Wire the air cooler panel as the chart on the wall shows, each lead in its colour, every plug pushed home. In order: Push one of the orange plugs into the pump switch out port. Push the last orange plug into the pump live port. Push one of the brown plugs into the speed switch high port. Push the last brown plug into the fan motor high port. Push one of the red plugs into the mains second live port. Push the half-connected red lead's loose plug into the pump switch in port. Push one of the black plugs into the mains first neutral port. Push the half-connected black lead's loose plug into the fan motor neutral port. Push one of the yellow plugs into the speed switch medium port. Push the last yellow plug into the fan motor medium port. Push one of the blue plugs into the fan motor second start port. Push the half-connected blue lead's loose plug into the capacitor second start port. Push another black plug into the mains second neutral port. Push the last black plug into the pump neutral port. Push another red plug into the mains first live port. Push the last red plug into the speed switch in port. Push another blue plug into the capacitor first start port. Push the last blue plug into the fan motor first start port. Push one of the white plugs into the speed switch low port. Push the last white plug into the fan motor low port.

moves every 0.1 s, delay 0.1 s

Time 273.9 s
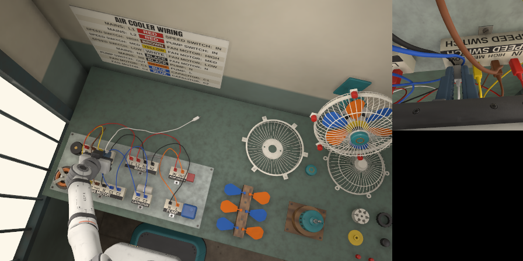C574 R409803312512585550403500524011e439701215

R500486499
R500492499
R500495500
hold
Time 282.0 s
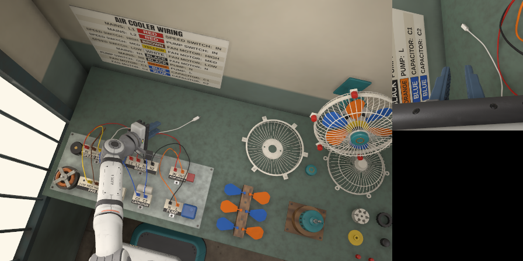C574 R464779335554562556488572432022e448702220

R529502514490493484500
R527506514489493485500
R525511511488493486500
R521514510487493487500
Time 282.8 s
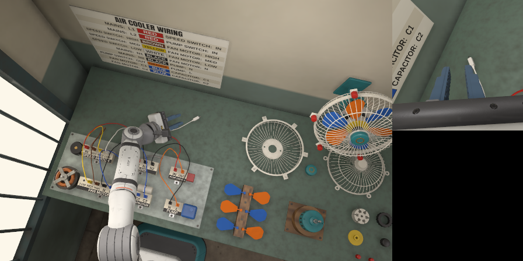C574 R483787344567555550529542414022e450708235

R510523505485492489500
R509523504485492489500
R509523505485492489500
R508524504487493491500
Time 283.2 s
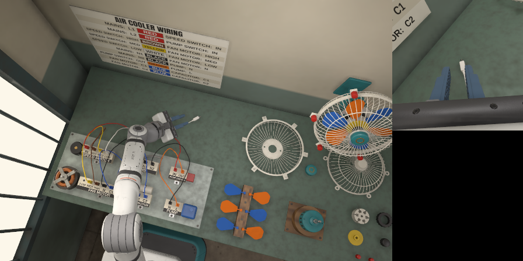C574 R487796347570554546544518412022e451713243

R507524504491495493500
R505518503495497496500
R503509501
hold
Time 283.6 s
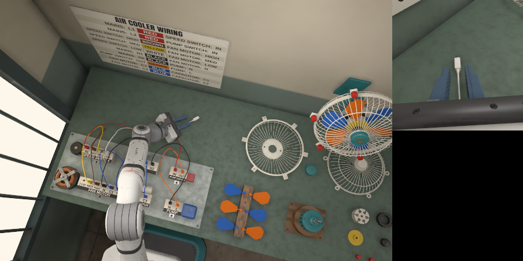C574 R490805348573553544552500414022e451718249

hold
hold
R508503505
R515506510
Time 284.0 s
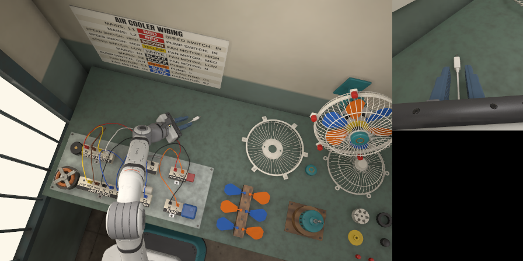C574 R490806348573553544552500414022e451718249

R518509511500501500500
R514508509
R510509506
R508509505
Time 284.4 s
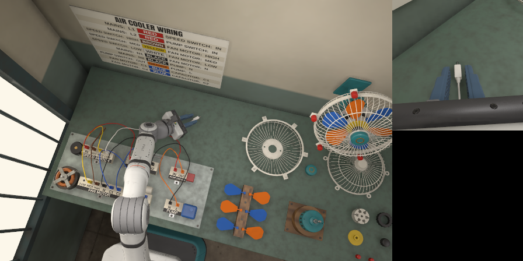C574 R496809352573553543551500414022e454721253

R504509502
R501507500
R499504500
R499502500
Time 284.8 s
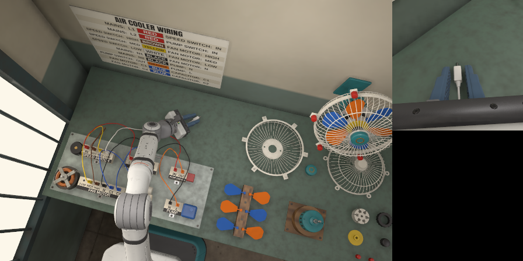C574 R498812354573553543551500414022e455724256

hold
R500501500500500500478
hold
hold
hold
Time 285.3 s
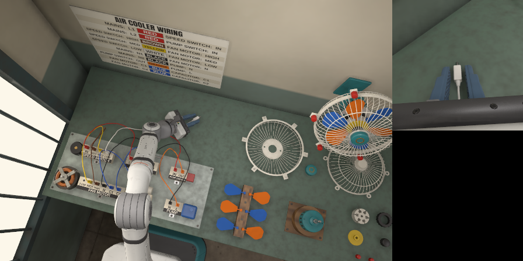C574 R498813354573553543551500414022e455724256

R499501501
hold
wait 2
R500487500501501501500
R499473500503502502500
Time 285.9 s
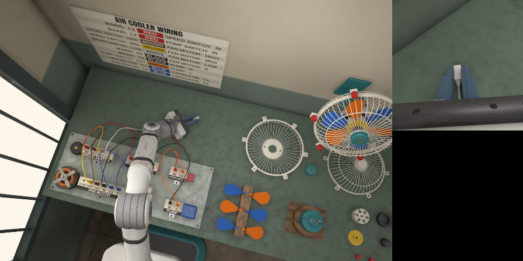C574 R498813354573553543551500414011e455724256

R499465499508505505500
R498468498513507507500
R496471498515509508500
R493471495515509509500
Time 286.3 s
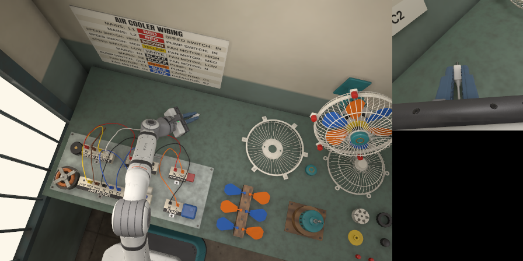C574 R498801353573553544545512412011e455719250

R489471493515508509500
R488472492515508509500
R486473491515508510500
R484474490515508511500
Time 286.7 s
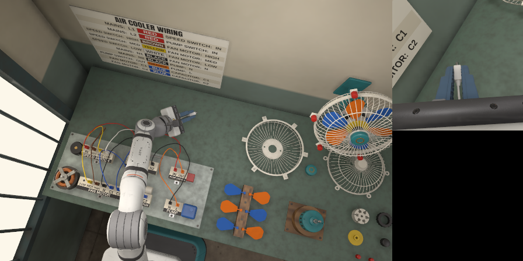C574 R494790351571552547532536412011e454713243

R480476487514507511500
R475481484514507512500
R471488481513507513500
R467494478512507514500
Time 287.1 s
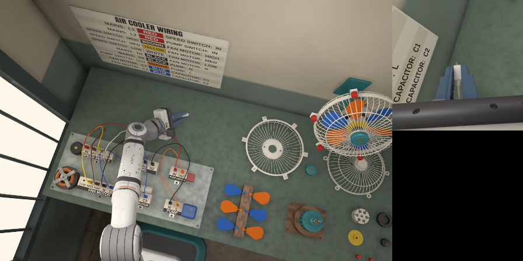C574 R488781347568553550518554418011e451708233

R465498477511507514500
R464499477511507514500
R464500476510508515500
R464500476510508515500
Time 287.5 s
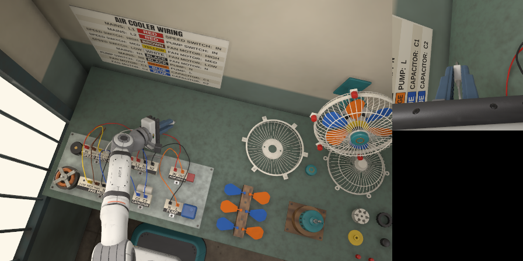C574 R473779336562558553495571429011e449703223

R464500476510507515500
R463500477510507515500
R463500476509507516500
R463500477509508516500
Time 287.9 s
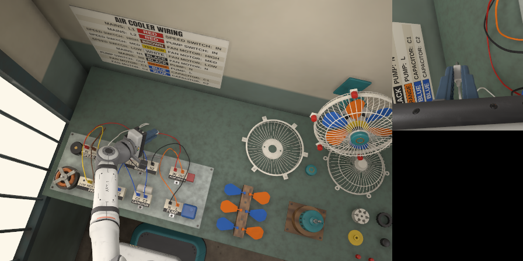C574 R458779326555562556472576442011e447700214

R464500476509508516500
R463500476508507516500
R463500476507507516500
R463500476507507517500
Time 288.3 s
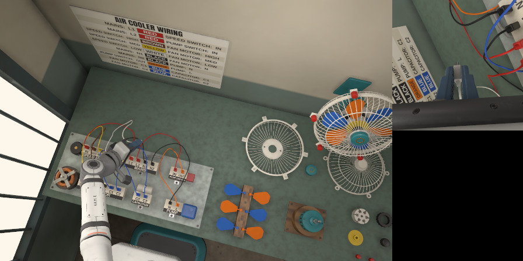C574 R443779316546567558450574455011e447698205

R463500476507508517500
R462500475507508517500
R462500476506508517500
R462500476505507517500
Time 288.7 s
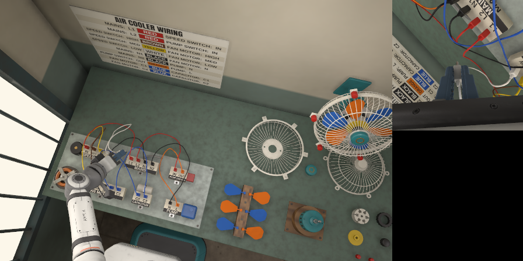C574 R428779306537570561429564469011e448697198

R462500476504507517500
R462500475504508518500
R462500475503508518500
R462500475502508518500
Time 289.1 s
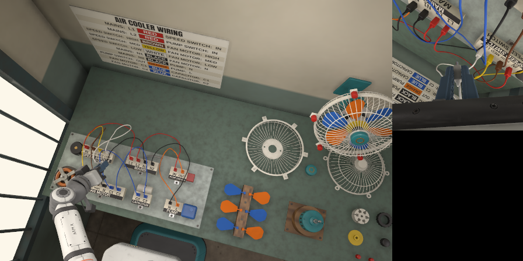C574 R415779297527574562415549480011e449696193

R461500475501508518500
R461500475501509518500
R461500475500509517500
R463502476499509517500
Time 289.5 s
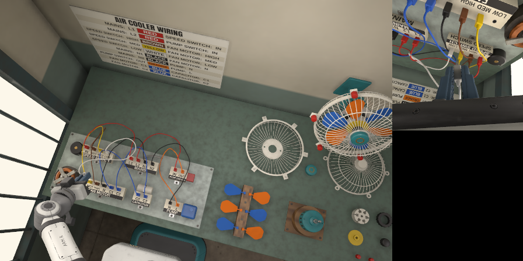C574 R397779285514577562403523494011e450696190

R472511482497511514500
R483522489496514511500
R492531497494515507500
R497534500494514505500
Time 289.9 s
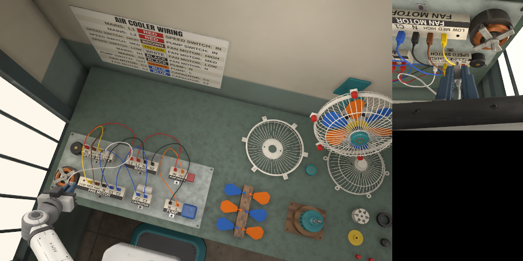C574 R386783278508582557401503510011e447696192

R500531501496509503500
R501526500499504501500
R501515500
R500506500
